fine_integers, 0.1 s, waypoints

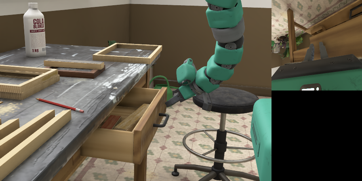R 488 432 45, 31 71 -64, -92 40 0, 19. Camera -686 281 432, 93 23 -28, 24 -97 2
48754,43221,4510,-12813,19501,6027,1892

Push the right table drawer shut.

48677,50177,3820,-14425,17517,7779,1988
